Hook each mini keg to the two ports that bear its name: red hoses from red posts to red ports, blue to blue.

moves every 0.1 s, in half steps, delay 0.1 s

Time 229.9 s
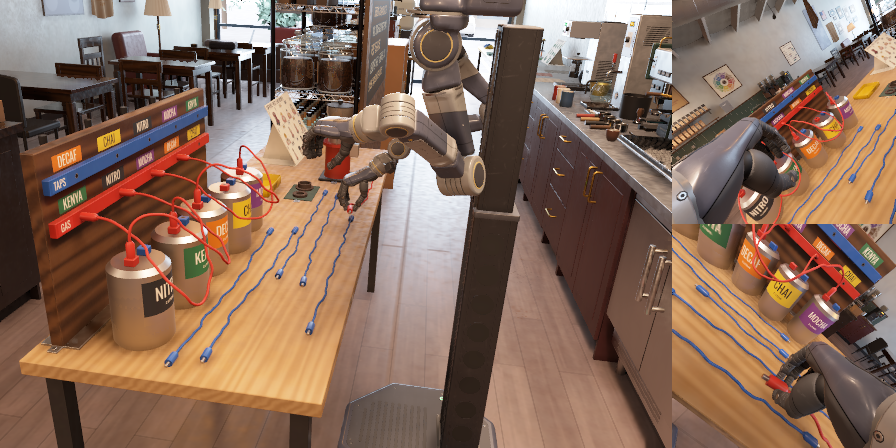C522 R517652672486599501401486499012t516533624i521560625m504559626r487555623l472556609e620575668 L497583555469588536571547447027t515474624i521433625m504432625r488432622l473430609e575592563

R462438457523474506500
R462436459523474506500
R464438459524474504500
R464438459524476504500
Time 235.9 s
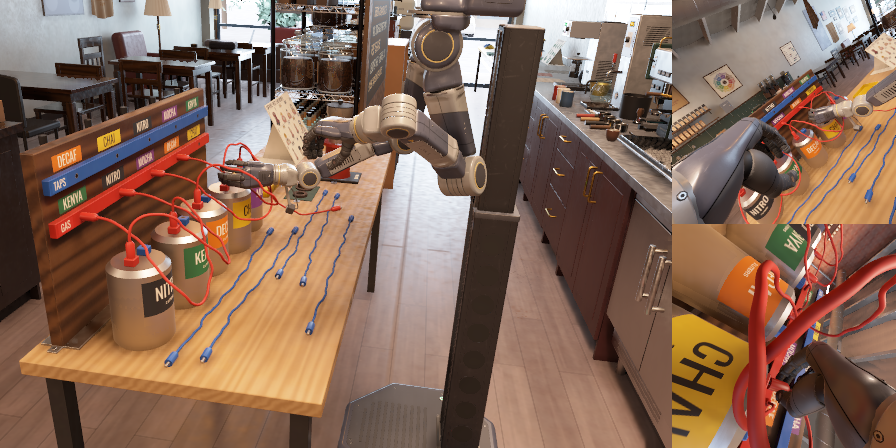C522 R426624643408504540460487409011t511535623i521559626m506562627r487557623l473553610e552594665 L497583555469588536571547447027t515474624i521433625m504432625r488432622l473430609e575592563

hold
hold
R507538509499500492500
R507540511497500492500
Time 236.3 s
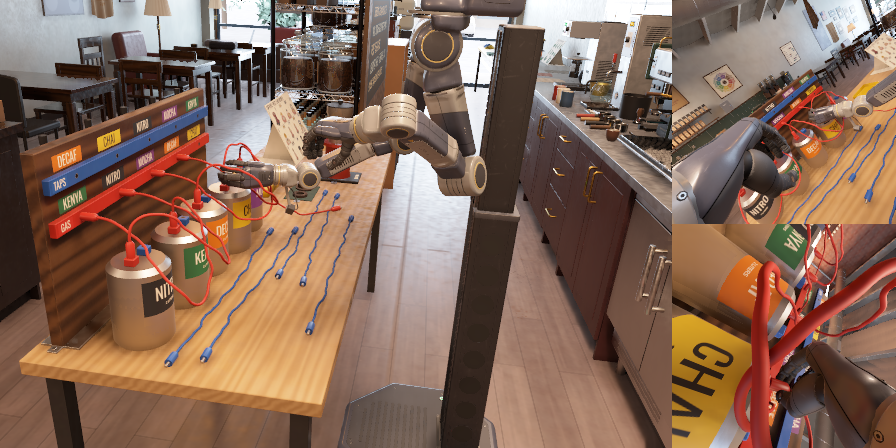C522 R426624643408504540460486409011t510535623i521559626m506562628r487557623l473553609e552594665 L497583555469588536571547447027t515474624i521433625m504432625r488432622l473430609e575592563

R509544513495502492500
R509544513495502492500
R507544513
hold
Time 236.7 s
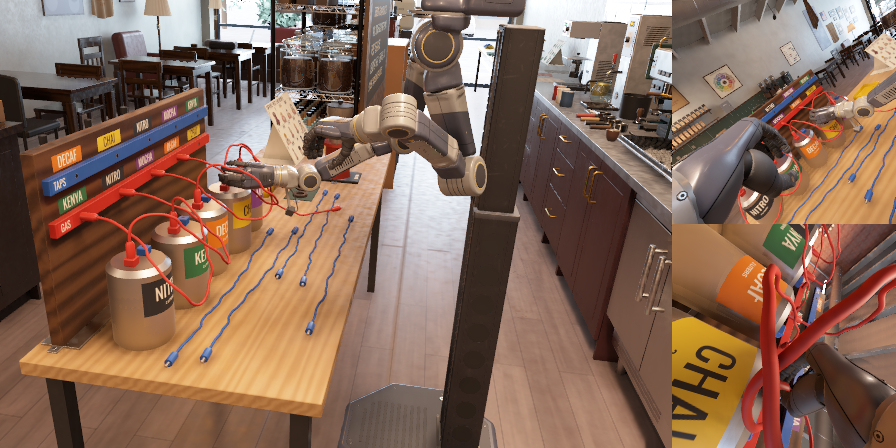C522 R426626644408504540460484410011t510535623i520559626m507562628r487556623l473553609e551594665 L497583555469588536571547447027t515474624i521433625m504432625r488432622l473430609e575592563

hold
hold
R505526508499502494500
R505516506500502496500
R504506504502500498500
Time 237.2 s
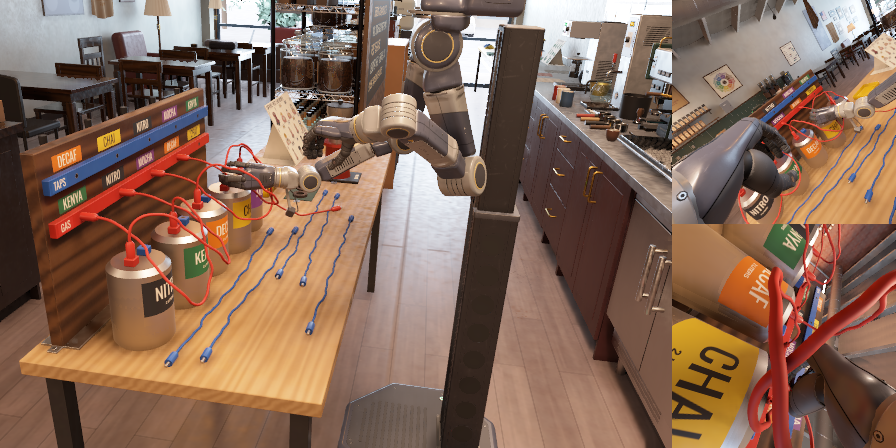C522 R426625644408503540460483410011t510535623i520559626m507562628r487556623l473553609e551594665 L497583555469588536571547447027t515474624i521433625m504432625r488432622l473430609e575592563

R504498502t511546473m498481491
R502498502500500500500t508537482i499478490m498484492r501495497l499503500
Rt504512496i500495496m498496496r500505498l499510500
Rt503494500i501506499m498505498r500512499l499515500
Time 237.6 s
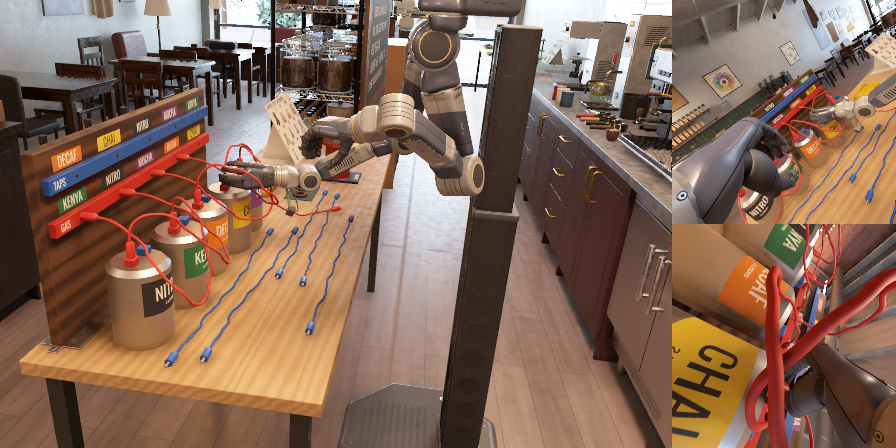C522 R426625644408504540460484410012t512534624i520559626m506562628r487557623l472554609e553594665 L496583555469588536571547447027t515474624i521433625m504432625r488432622l473430609e575592563

Rt504491501i501508500m499506498r500510499l500513500
R504498500t504490501i501507500m499504498l501508500
Rt501494501i500504500
Rt500499500i500501500m499500500
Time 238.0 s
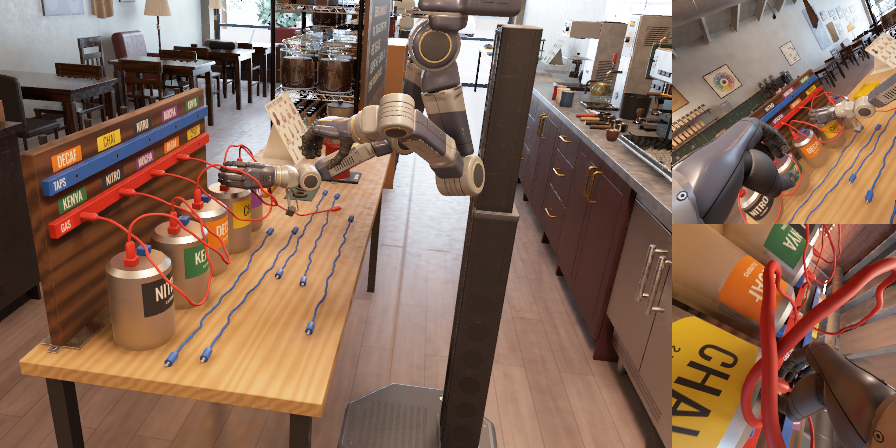C522 R426625644408504540460484410026t515527624i521567625m504568625r487568622l472569610e553594665 L496583555469588536571547447027t515474624i521433625m504432625r488432622l473430609e575592563

R506498499i500499500m500500501
R523492492498500498500i500499500
R545482482496500496500
R556462477489500493500
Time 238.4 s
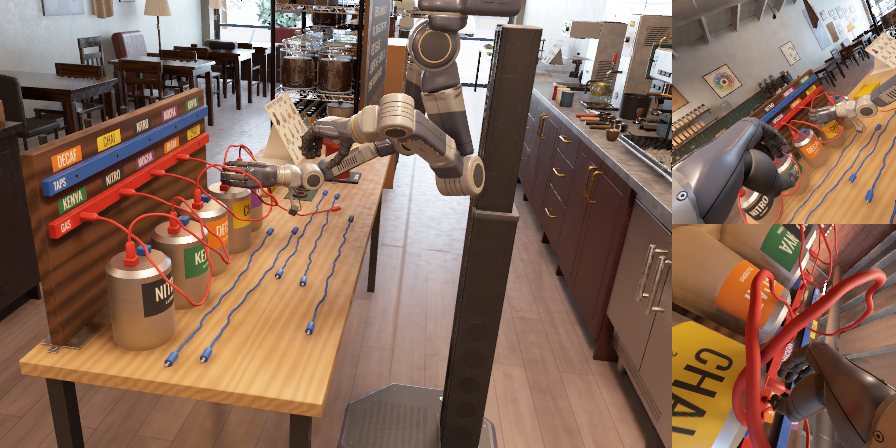C522 R428624643408504540460483410027t516526624i521568625m504568626r487568622l473570610e555594665 L496583555469588536571547447027t515474624i521433625m504432625r488432622l473430609e575592563

R560444476483498488500
R554430481478496484500
R545428488478494480500
R534444495482494484500
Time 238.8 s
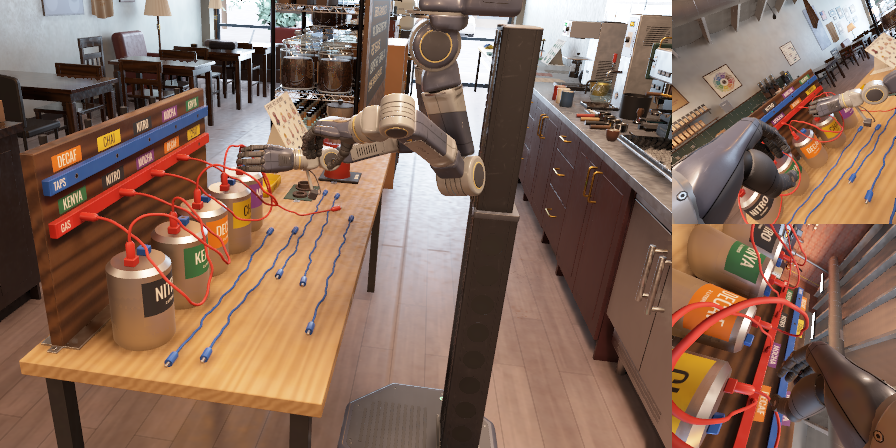C522 R442612637409520536460475412027t516526624i521568625m504568626r487568622l473570610e570596666 L497583555469588536571547447027t515474624i521433625m504432625r488432622l473430609e575592563

R524466504489498487500
R523476510491498489500e517498512
R523478512491498491500e518498516
R525476508493496491500e514498517
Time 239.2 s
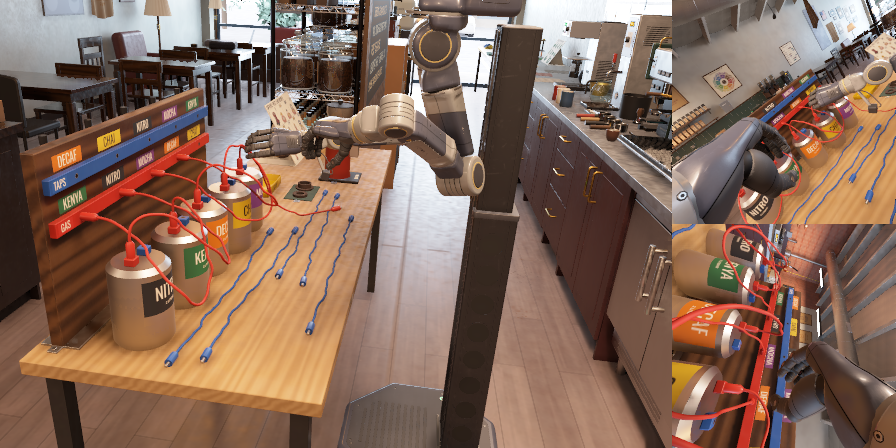C522 R447605638411533531459472413027t516526624i521567625m504568626r487568622l473570610e577595667 L496583555469588536571547447027t515474624i521433625m504432625r488432622l473430609e575592563

R540474520491498487500
R569472548484502477500
R591470570475504470500
R601468577467506469500
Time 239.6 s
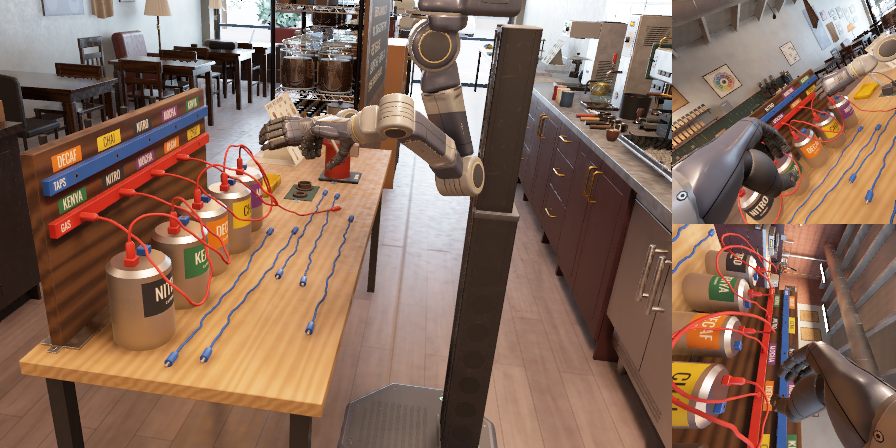C522 R459599645417549527455469416027t516526624i521567625m504568626r487568622l473570610e584594672 L496583555469588536571547447027t515474624i521433625m504432625r488432622l473430609e575592563

R599470575461508469500
R591472572455508472500
R585472569453508472500
R582474567451508472500
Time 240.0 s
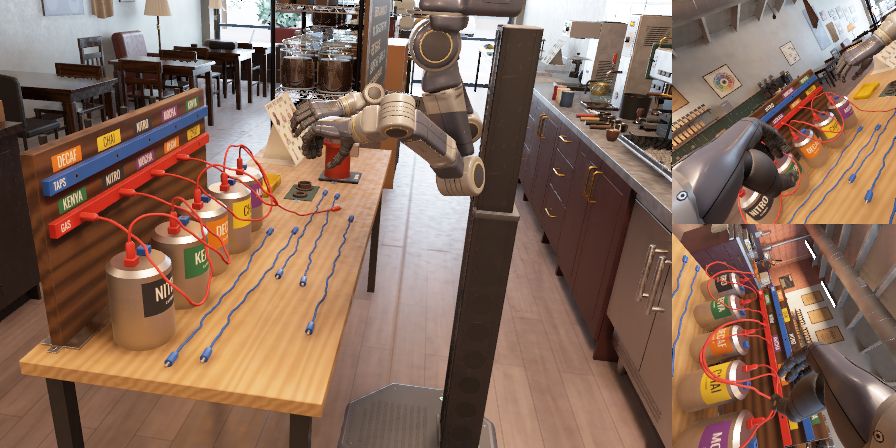C522 R481594661431572511443456430027t516526624i521567625m504568626r487568622l473570610e602587679 L497583555469588536571547447027t515474624i521433625m504432625r488432622l473430609e575592563

R582474567451508474500
R583474569453510474500
R585474571460512476500e547464490
R589474572466516477500e549458487
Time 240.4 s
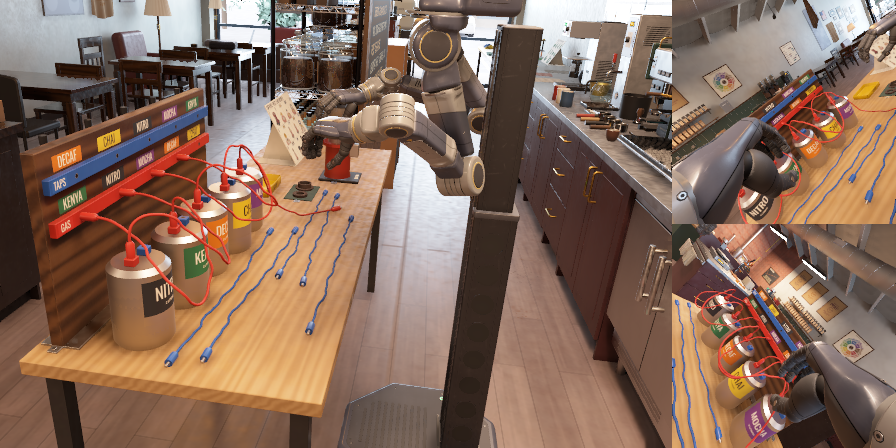C522 R500588675447584487429448452027t516526624i521567625m504568626r487568622l473570610e614578679 L496583555469588536571547447027t515474624i521433625m504432625r488432622l473430609e575592563

R587476568472518478500
R576480559480518480500
R554488543487514485500
R524496522
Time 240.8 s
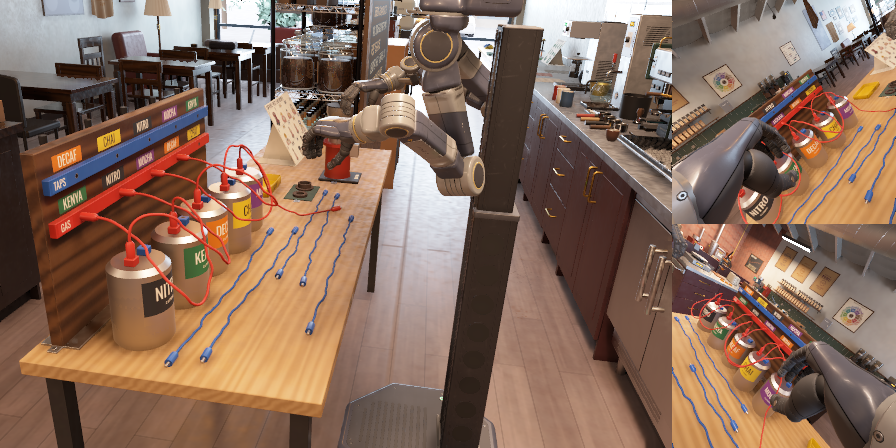C522 R518583688458588477417453470027t516526624i521567625m504568626r487568622l473570610e624570675 L497583555469588536571547447027t515474624i521433625m504432625r488432622l473430609e575592563

R505500506
hold
hold
hold
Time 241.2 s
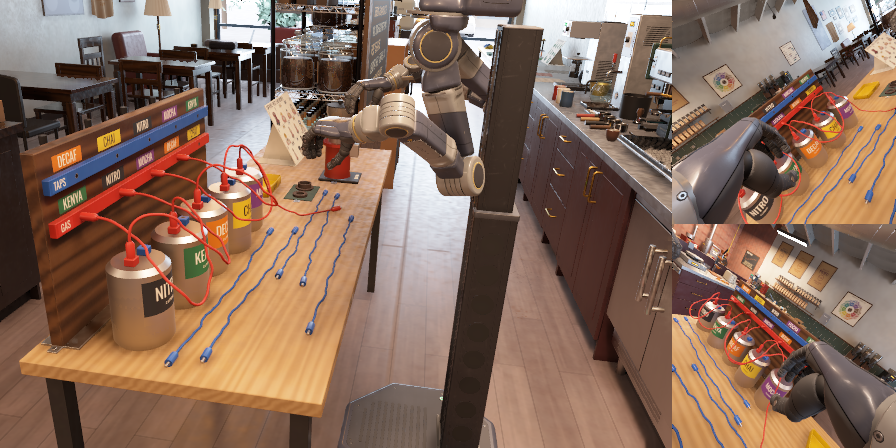C522 R520583689459588476416453472027t516526624i521567625m504568626r487568622l473570610e626568675 L496583555469588536571547447027t515474624i521433625m504432625r488432622l473430609e575592563

hold
R500502502
hold
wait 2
B500498500
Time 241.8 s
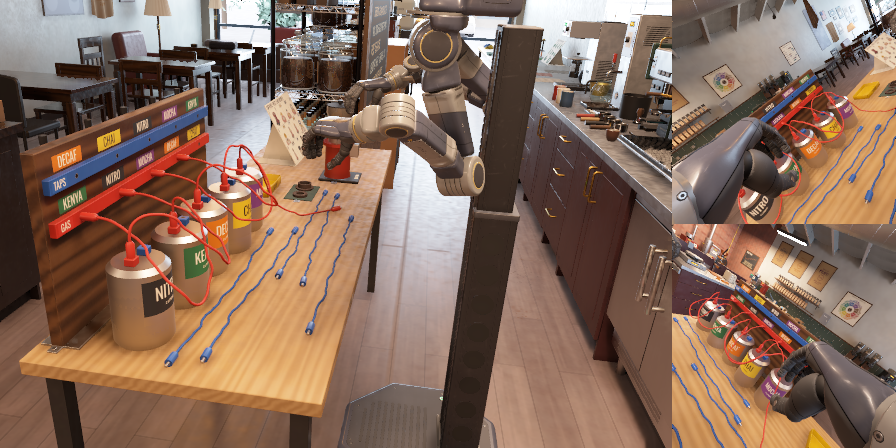C522 R520583690459588476416453472027t516526624i521567625m504568626r487568622l473570610e626569675 L497583555469588536571547447027t515474624i521433625m504432625r488432622l473430609e575592563

B501494500
B502486500
B504478500
B505470500
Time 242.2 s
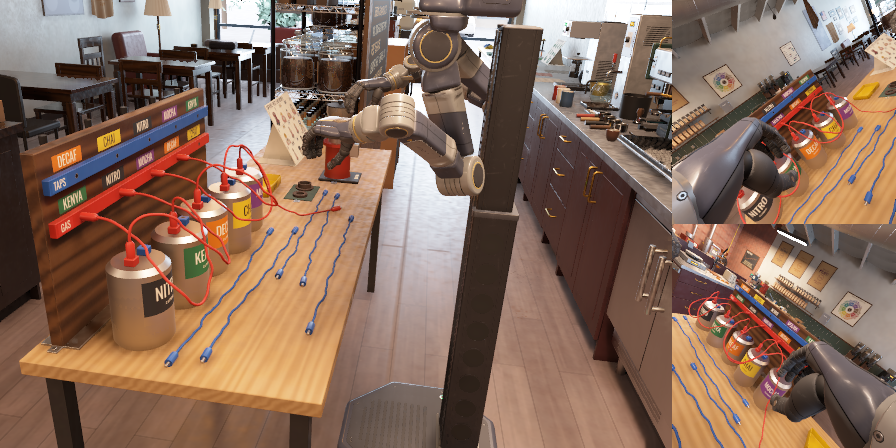C522 R520583691459588477416454472027t516526624i521567625m504568626r487568622l473570610e626569678 L497583557469588536571547447027t515474624i521433625m504432625r488432622l473430609e575592566

B506464500
B507458501
B508452501
B509447500
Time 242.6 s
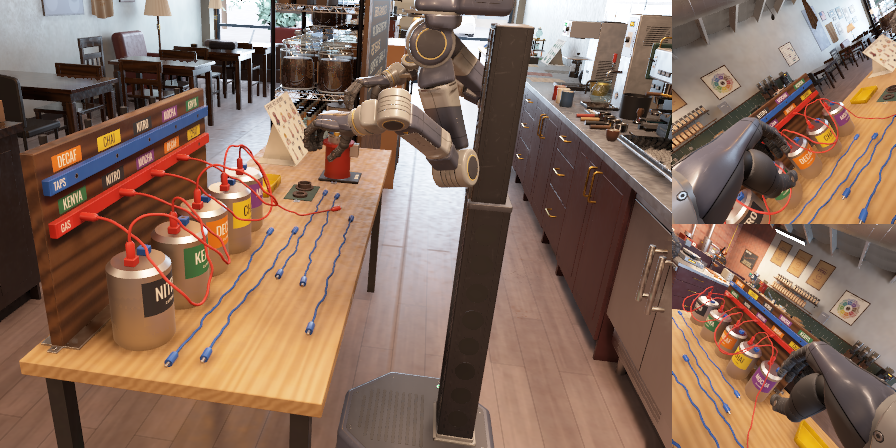C522 R519583706459588477416453472027t516526624i521567625m504568626r487568622l473570610e625569694 L497583571469588536571547447027t515474624i521433625m504432625r488432622l473430609e575592582

B509444500
B510442501
B510439501
B510437500
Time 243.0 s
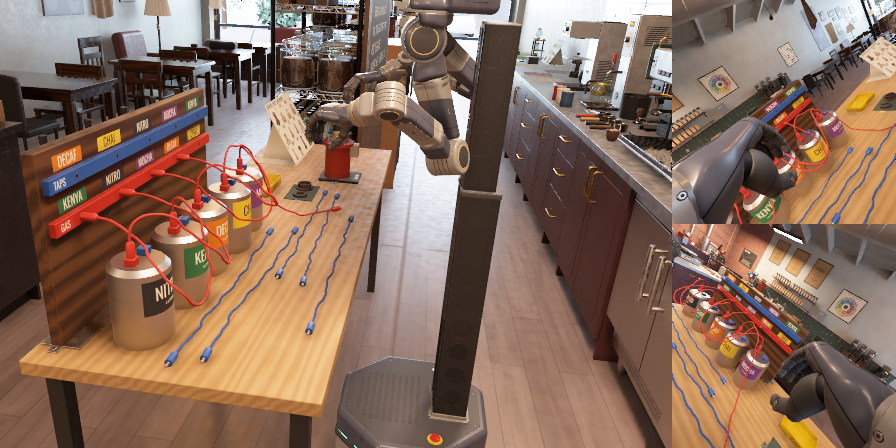C522 R519583730459588476416453472027t516526624i521567625m504568626r487568622l473570610e625569719 L497583595469588536571547447027t515474624i521433625m504432625r488432622l473430609e575592607

B510438500
B511439501
B510440501
B509443500
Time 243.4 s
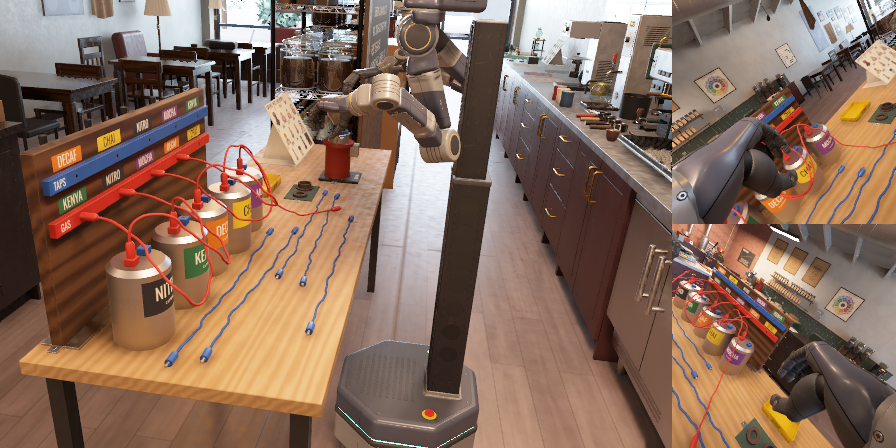C522 R519583759459588476416453472027t516526624i521567625m504568626r487568622l473570610e625569747 L497583624469588536571547447027t515474624i521433625m504432625r488432622l473430609e575592636

B509447500
B509452500
B507457501
B506463501
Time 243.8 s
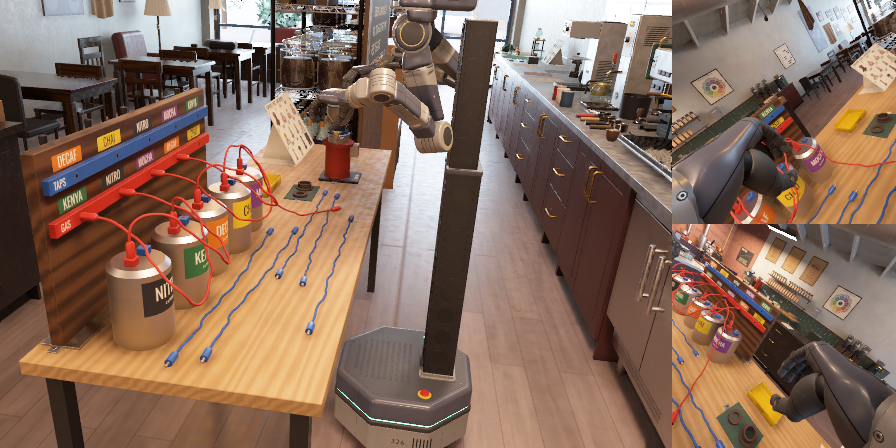C522 R519583787459588476416453472027t516526624i521567625m504568626r487568622l473570610e625569772 L496582652469588535571547447027t515474624i521433625m504432625r488432622l473430609e574592660

B505469500
B504477500
B503484500
B501492500
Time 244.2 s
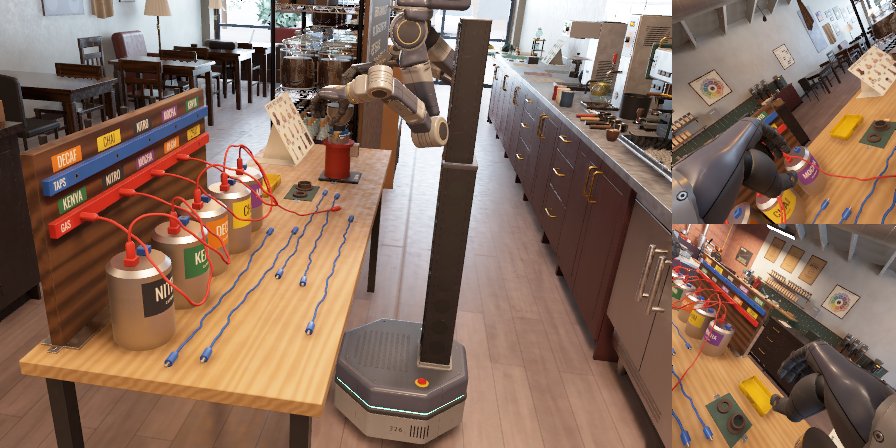C522 R518583801459588476416453472027t516526624i521567625m504568626r487568622l473570610e625569786 L496583667469588535571546447027t515474624i521433625m504432625r488432622l473430609e574592675

hold
hold
hold
R500500500
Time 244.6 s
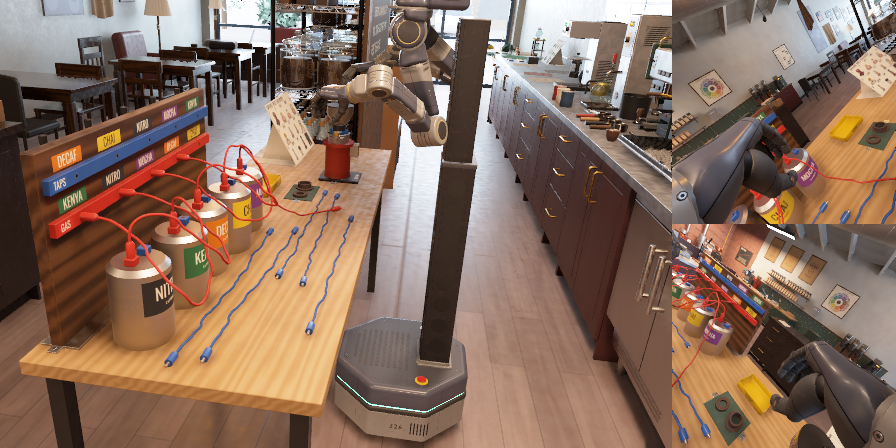C522 R518583802459588476416453472027t516526624i521567625m504568626r487568622l473570610e625569788 L496583668469588536571547448027t515474624i521433625m504432625r488432622l473430609e574592677

hold
hold
hold
hold
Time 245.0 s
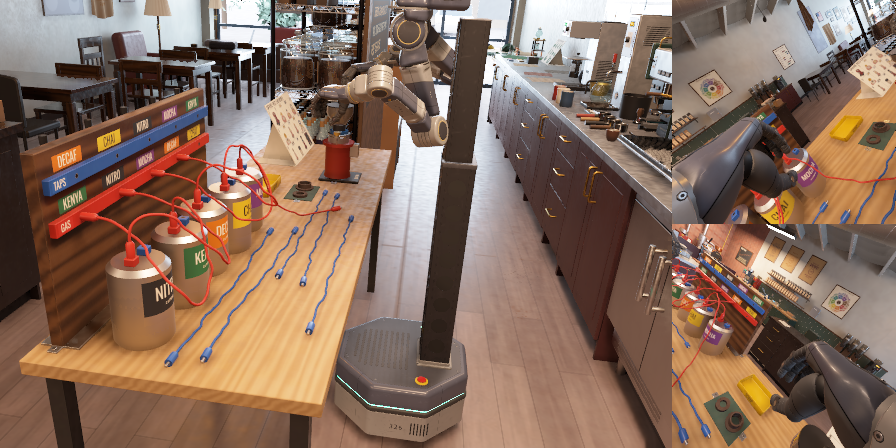C522 R518583803459588476416453472027t516526624i521567625m504568626r487568622l473570610e625569788 L496583668469588536571547447027t515474624i521433625m504432625r488432622l473430609e574592677

hold
L499538534506516497500t500497500i500502500m500503500r500503500l500503500
L497578573511532493500t500492498i500504499m500502499
L494590587509528485500t500498500i500502500m500502500
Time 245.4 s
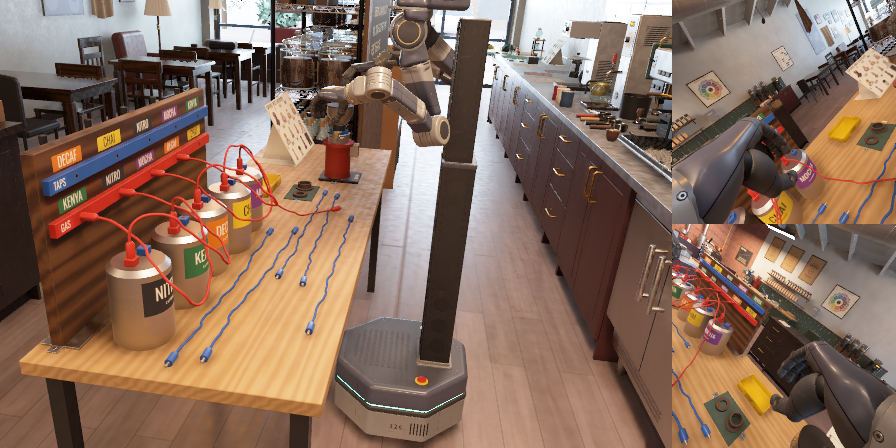C522 R518583802459588476416453472027t516526624i521567625m504568626r487568622l473570610e625569788 L496586671471588539569547445026t515473624i521433625m504433625r488432622l473431610e578591676

L488588589502518478500t500492498i500505499m500502499
L486586592495506470500t500502501i500499501m500501501
L486586590489496467500t500495499i500503499m500501500
L492584587483490469500t500504501i500498500
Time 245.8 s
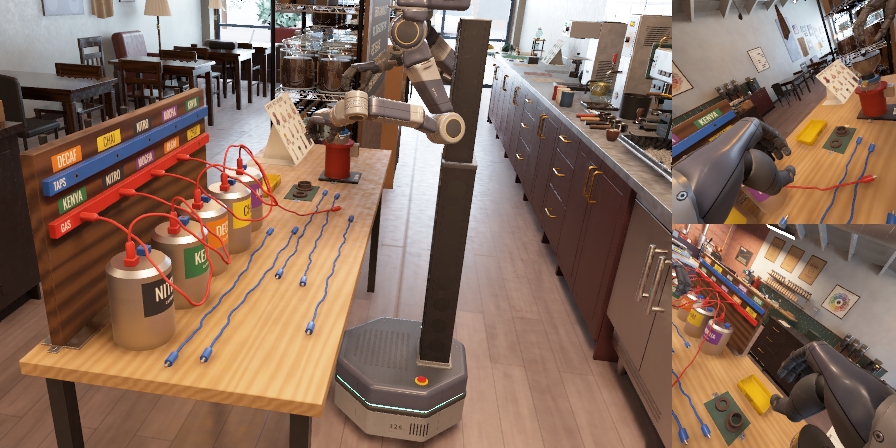C522 R518583803459588476416453472027t516526624i521567625m504568626r487568622l473570610e625569788 L495606691493590544567537436016t515467623i521437625m504435625r488435622l473433610e585588670

L496580585480490474500
L506582586478496482500m500499500
L514586587477502490500
L524586588480510500500
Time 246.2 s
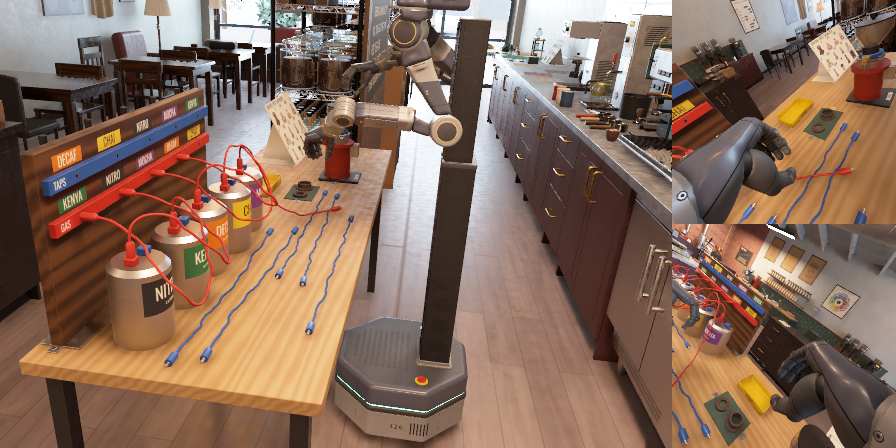C522 R518583803459588476416453472027t516526624i521567625m504568626r487568622l473570610e625569788 L495625710510595530576513436020t515470624i521436625m504436625r488435622l473433610e583588665

L532586585483518508500
L535592579487522509500
L534596569491522509500
L528600548497516508500
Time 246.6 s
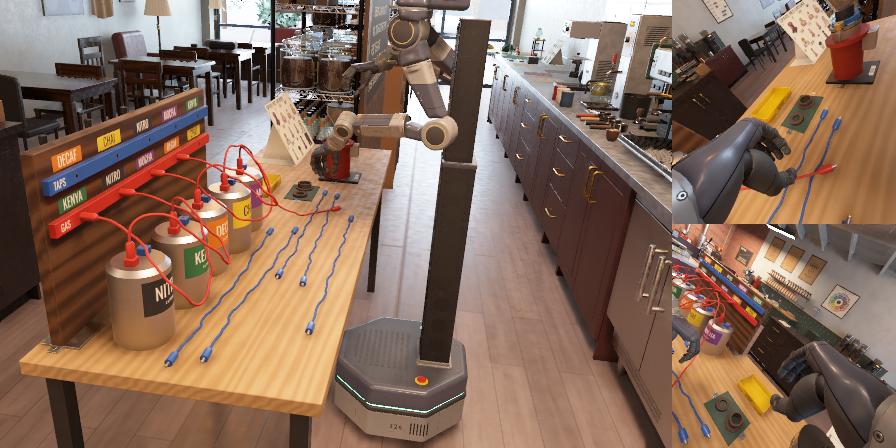C522 R518583803459588476416453472027t516526624i521567625m504568626r487568622l473570610e625569788 L501645729510598516567505426021t515471624i521436625m504435625r488435622l473433610e578590662

L518598526502510504500
L511576509
L504546500502500502500
L502522498
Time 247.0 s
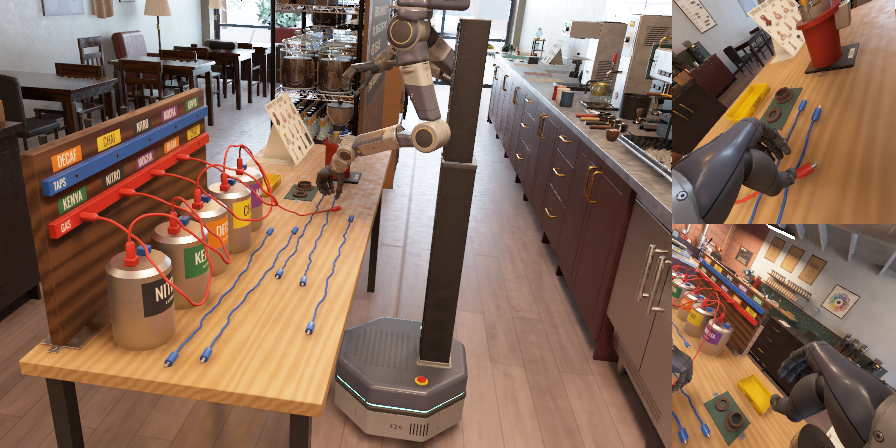C522 R518583803459588476416453472027t516526624i521567625m504568626r487568622l473570610e625569788 L505665736509599514560506420021t515471624i521436625m504435625r488435622l473433610e573592662

hold
hold
hold
hold
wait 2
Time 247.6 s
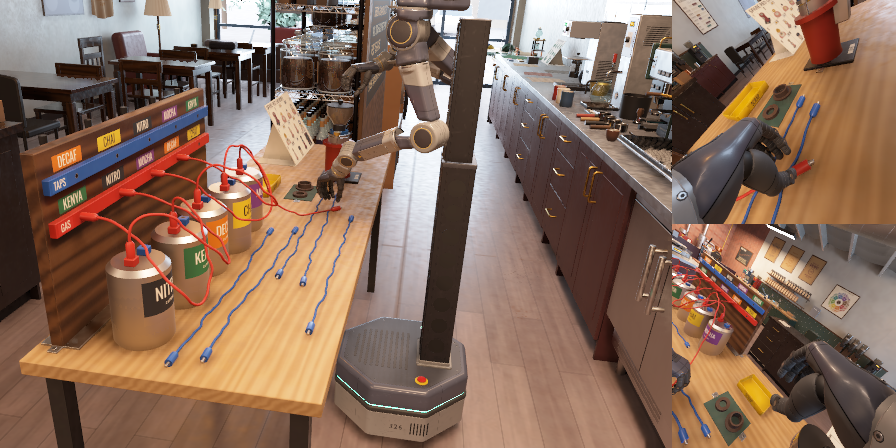C522 R518583803459588476416453472027t516526624i521567625m504568626r487568622l473570610e625569788 L506668736508599514560507421021t515471624i521436625m504435625r488435622l473433610e572592662

L502498498
hold
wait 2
L502528498t500498500r500501500l500501500
L502552498t501491498i500504499m500502499
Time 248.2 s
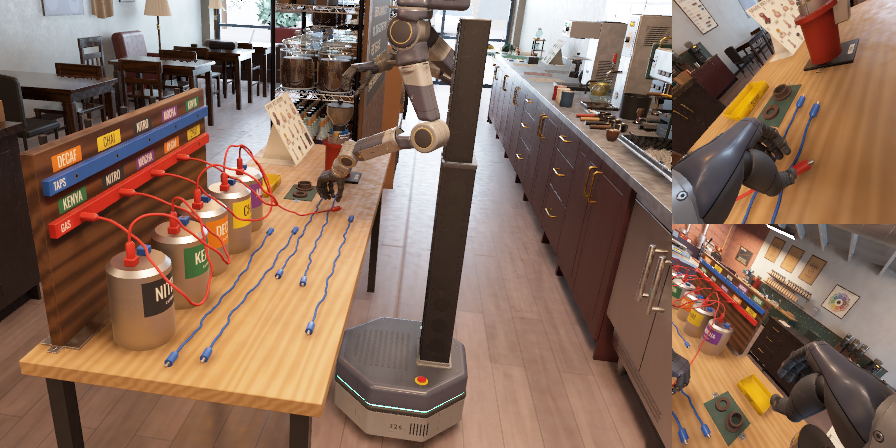C522 R518583803459588476416453472027t516526624i521567625m504568626r487568622l473570610e625569788 L506668736508599514560507421021t515471624i521436625m504435625r488435622l473433610e572592662

L502544498t500497499i500501500m500501500
L502524498t500490497i500505499m500503499
L507512491t499505502i500499501m500501501
L511508487t500499500i500501500m500500501r500504500l500504500
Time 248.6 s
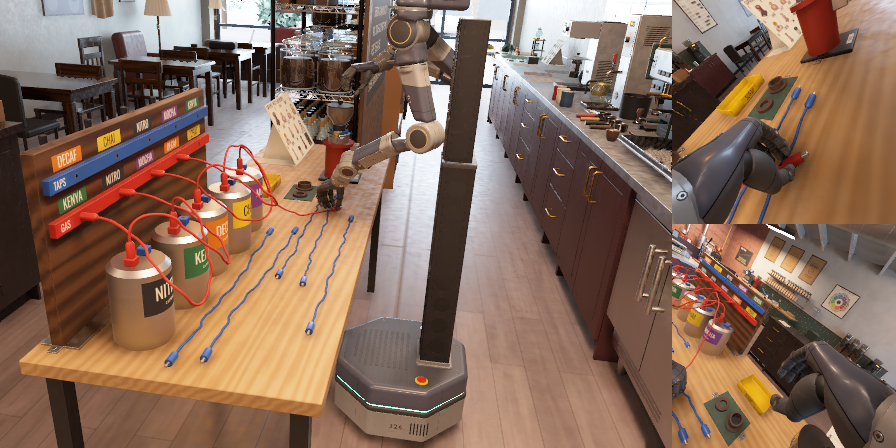C522 R518583803459588476416453472027t516526624i521567625m504568626r487568622l473570610e625569788 L506677735508599515560507421013t516464623i521438625m504436625r488436622l473434610e569593663

L511512487m500499500
L507514491t500494498i500504499m500502499r500505500l500505500
Lt500496499
L505512493t500494499i500505499
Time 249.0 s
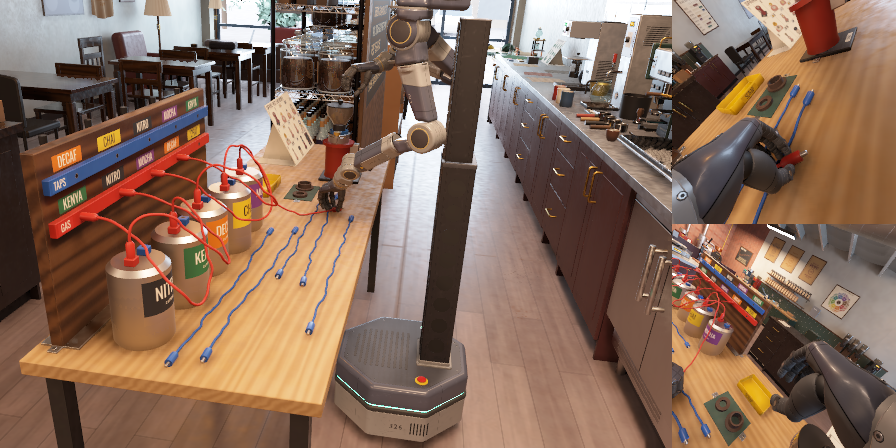C522 R518583803459588476416453472027t516526624i521567625m504568626r487568622l473570610e625569788 L507678734507599515560508421014t515465623i521437625m504435625r488439622l472437610e570592662

Lt501493498m500504500
Lt501492498i500506499
Lt501491497i499506498
Lt501490497i499507498m500504499
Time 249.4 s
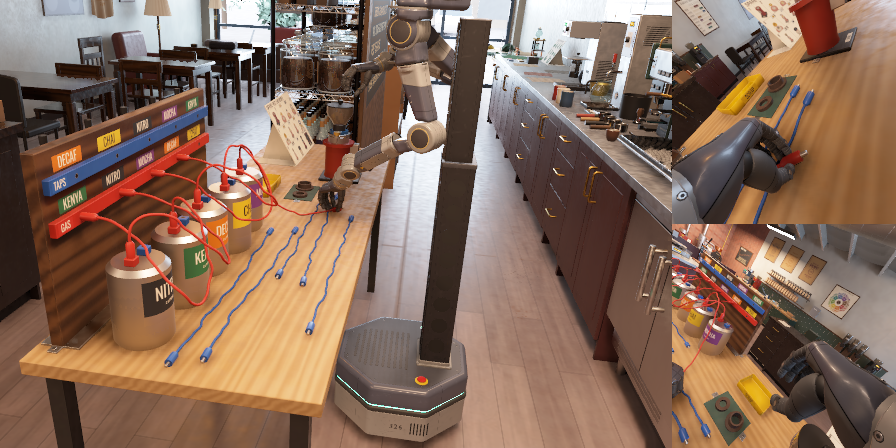C522 R519583803459588476416453472027t516526624i521567625m504568626r487568622l473570610e625569788 L507678734507599515560508421013t515464623i521437625m504436625r488440622l472440610e570592662

Lt501492497i499506498
Lt500497499i500503499m500502500
hold
hold
L507510493
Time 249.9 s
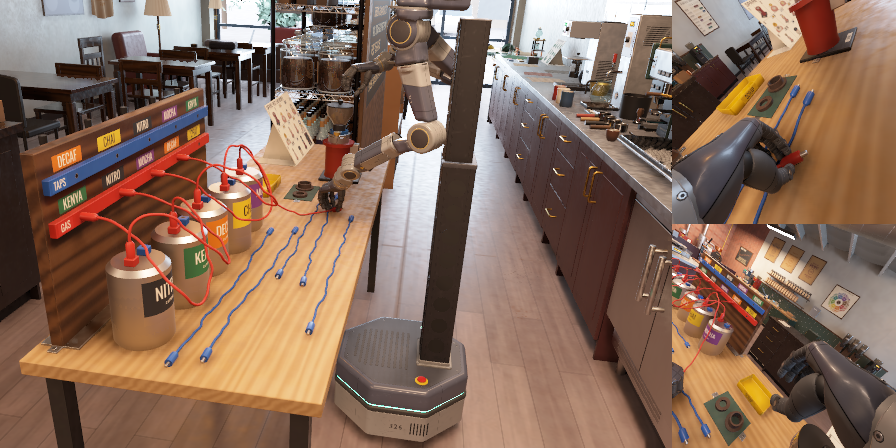C522 R518583803459588476416453472027t516526624i521567625m504568626r487568622l473570610e625569788 L507678734507599515560508421013t515464623i521437625m504436625r488440622l472440610e570593662

L513508491t500495499i500504499m500503500
L527508487t501493499i500505499
L539510486t501492498i500506499m500505499
L545510486t501492497r500502500
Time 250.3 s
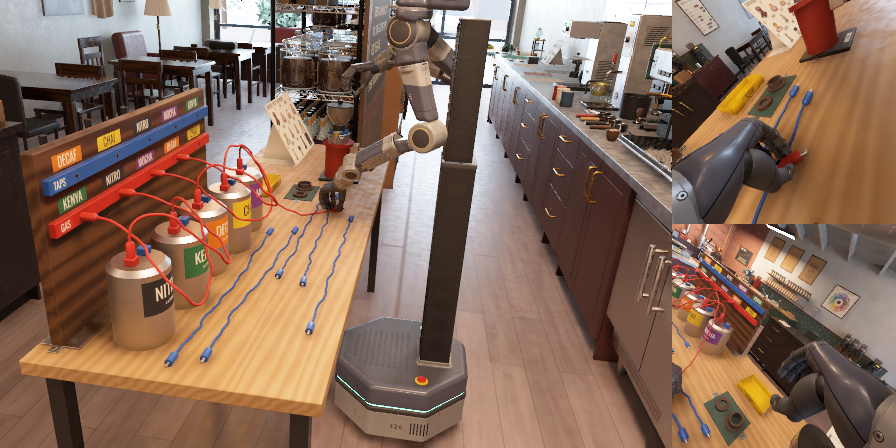C522 R518583803459588476416453472027t516526624i521567625m504568626r487568622l473570610e625569788 L508677733506599515561508421013t515464623i521437625m504435625r488440622l472440610e571592661

L539512486t501491497i499508498m500506499l500501500
L523514492t501490496i499509497
Lt501492497i499508498m500505499
L514516495t500499499i500504499m500502499r500498500l500496500
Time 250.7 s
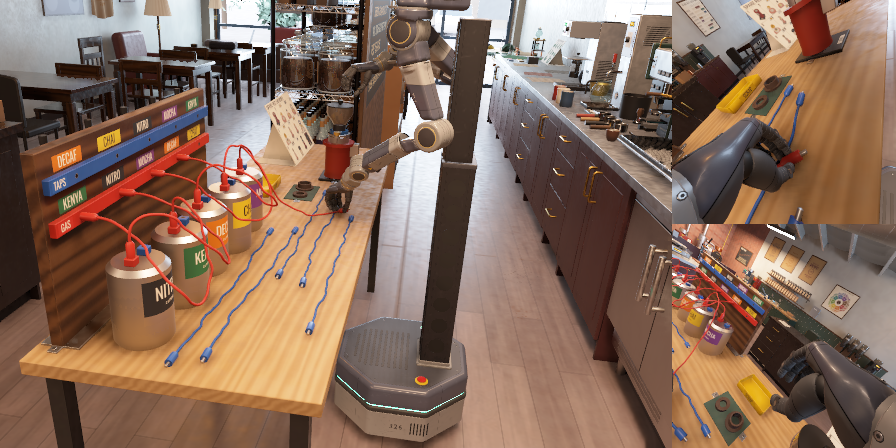C522 R518583803459588476416453472027t516526624i521567625m504568626r487568622l473570610e625569788 L513677732506599516561509421012t516463623i521437625m504436625r488441622l472440610e574591659

Lt500506501i500499500m500499500r500494499l500492500
Lt499509501i500497500m500498500r500493500l500492500
Lt499509502m500498501r500494500
Lt500505501
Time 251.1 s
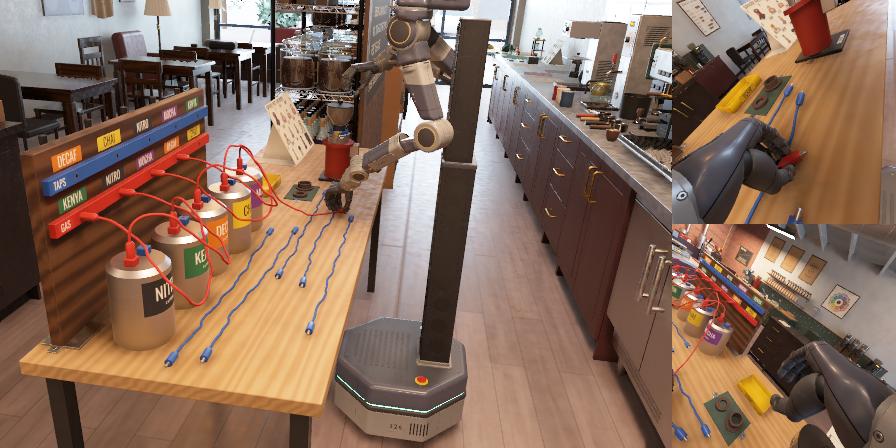C522 R518583803459588476416453472027t516526624i521567625m504568626r487568622l473570610e625569788 L513678732506599515561509421018t515468624i521436625m504435624r488436621l472434610e574591659

hold
Lm500500503
hold
hold
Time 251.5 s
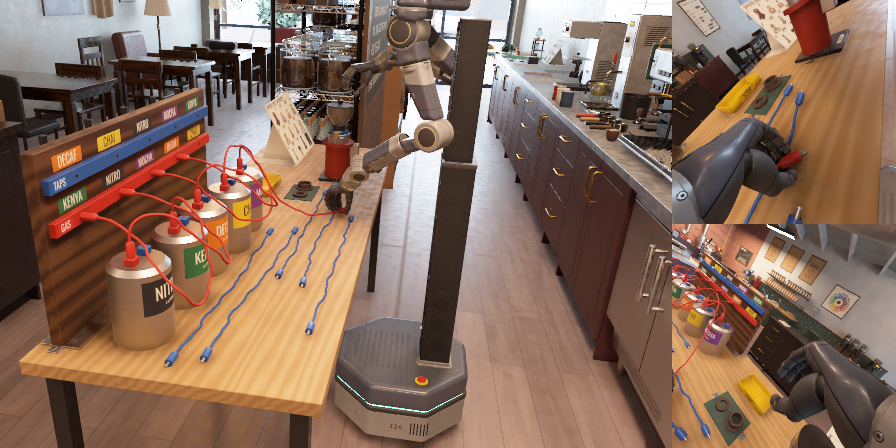C522 R518583803459588476416453472027t516526624i521567625m504568626r487568622l473570610e625569788 L513678732506599515561509421024t515473625i521434625m504434624r488433622l472432610e574591659

Lm501499502
Lm501499502
L512508497497506494500t500496499i500502500m500500501r500506500l500506500
L512498497495514492500t501488497i500506499m500502500
L510498499497514492500t500495499i500503499m500501500
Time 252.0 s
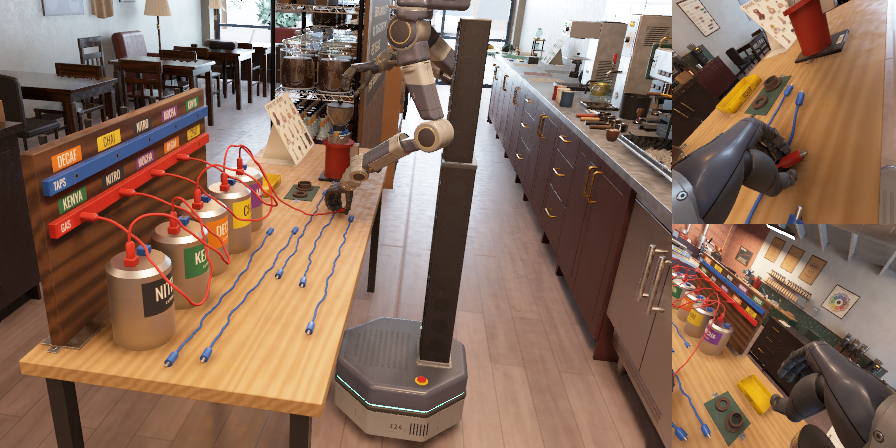C522 R518583802459588476416453472027t516526624i521567625m504568626r487568622l473570610e625569788 L513678732506599515560508420023t515472624i521434625m504434625r488435622l472433610e575590659

L502506500t501489497i500506498m500504499r500502500
L504512496500502498500t500502501i500501500m500501500r500502500l500502500
L509514487t500498500i500502500m500501500
L513516485i500503500m500501500r500499500
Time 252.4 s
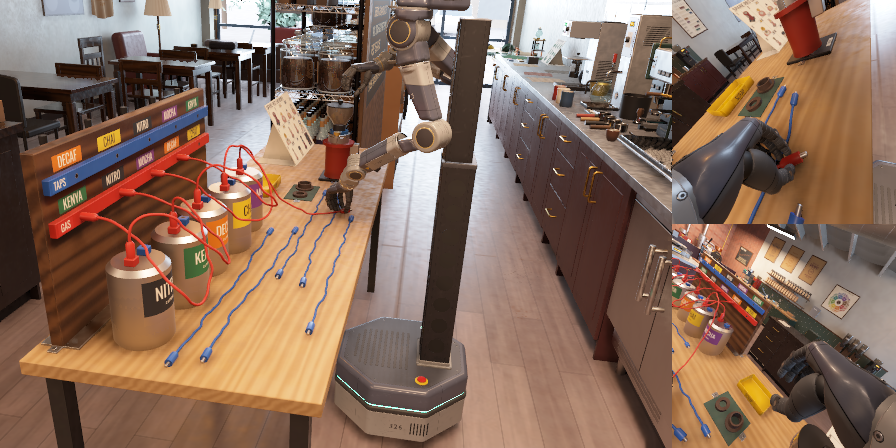C522 R518583803459588476416453472027t516526624i521567625m504568626r487568622l473570610e625569788 L514678732509599514555506417013t516465623i521438625m504437625r488440621l472438610e573591659

L513522485t500495499i500505499m500502499l500501500
L511524487t500494498m500503499l500501500
Lt500493498i500507498r500499501
L511522487t500493498m500503499l500501500
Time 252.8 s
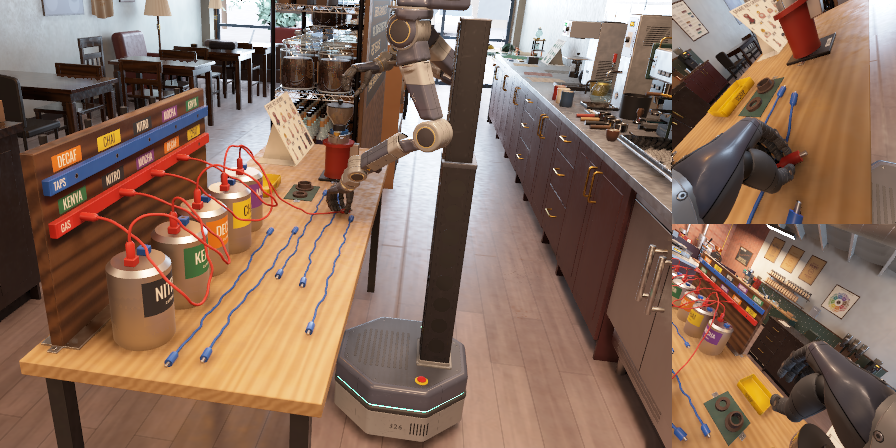C522 R519583803459588476416453472027t516526624i521567625m504568626r487568622l473570610e625569788 L515678731508599514554508416013t516465623i521437625m504437625r488438620l472440610e574591659

Lt500492497i499508498m500504499
Lt500491497
Lt500490497i499509498r499499501
Lt501489496i500510497
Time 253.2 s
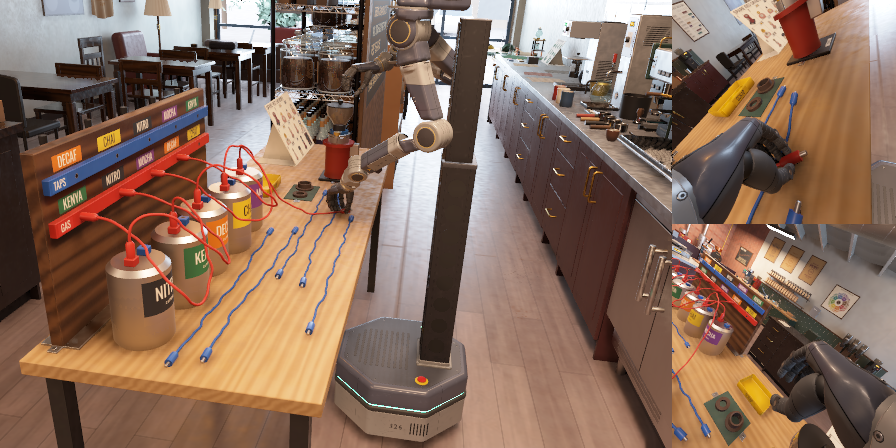C522 R519583803459588476416453472027t516526624i521567625m504568626r487568622l473570610e625569788 L515678731508599514555508417012t516464623i521437625m504437625r488437620l472441610e574591659

L509514489t501488496m501505498
L509498489t501487495i499511496
L499470486t501486495i499512497m501506498
L480434482t501484494m500506498r500502499
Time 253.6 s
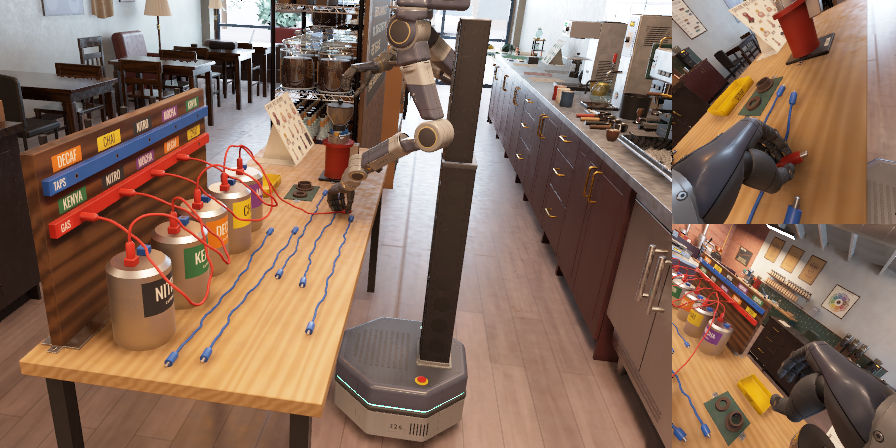C522 R518583803459588476416453472027t516526624i521567625m504568626r487568622l473570610e625569788 L516677730510599513554506416011t516464623i521438625m504437625r487436621l472441610e575590658

L465418471504490496500i500512496r500502499
L462424461507478493500t502482493i499513495m500507497l500501500
L464436459511470493500t502481492i499514495
L468450461511466491500
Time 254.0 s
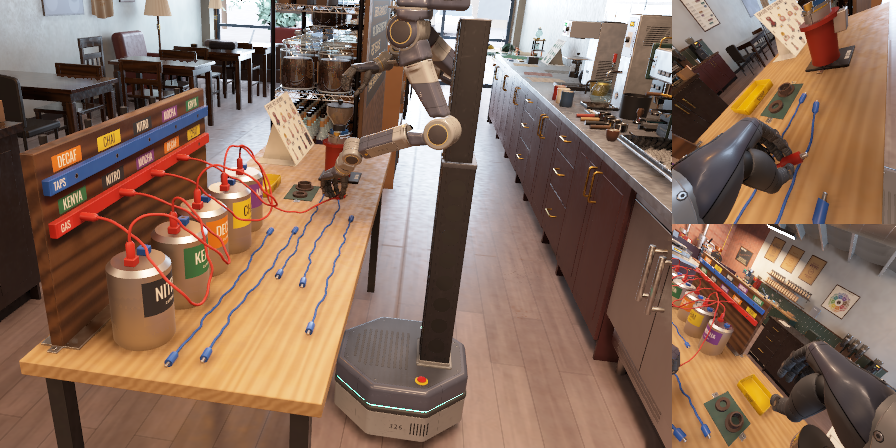C522 R518583802459588476416453472027t516526624i521567625m504568626r487568622l473570610e625569788 L508660723511598518564507423011t515464623i521439625m504438625r487438620l472441610e580588657

L470458461511466491500
L470458461513466491500
L470458461513466491500
L470456459511466491500
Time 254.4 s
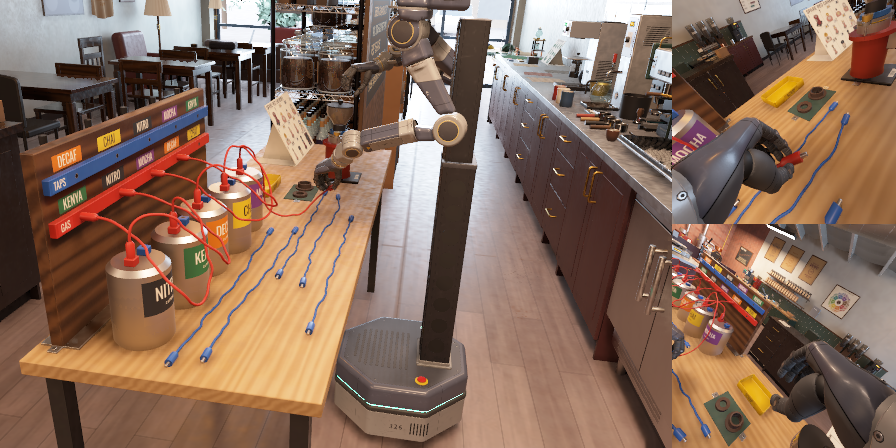C522 R518583803459588476416453472027t516526624i521567625m504568626r487568622l473570610e625569788 L501650715512594531582508444010t515463623i521439625m504438625r487438620l472442610e586586659

L470456459509468489500
L468456459509466489500
L468454459511466489500
L470452459509466489500
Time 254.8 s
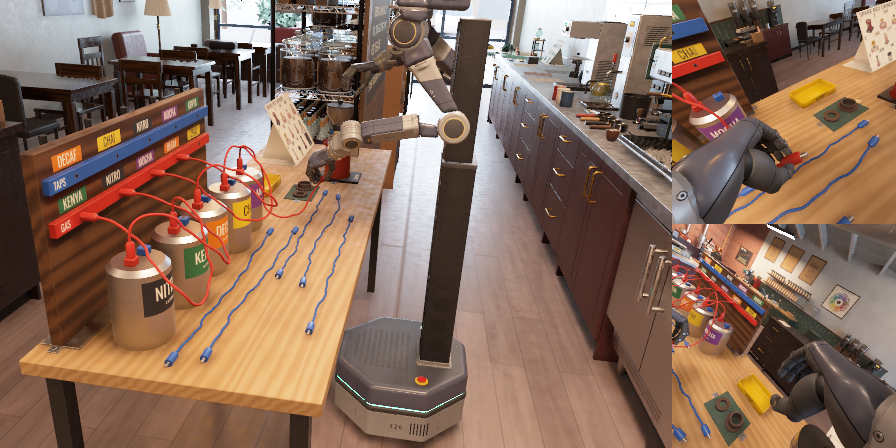C522 R518583803459588476416453472027t516526624i521567625m504568626r487568622l473570610e625569788 L494640706510591541595504468010t515463623i521439625m504438625r487438620l472442610e589585663

L470452459509466489500
L470454457509466489500
L470456459509466489500
L470456459509466489500
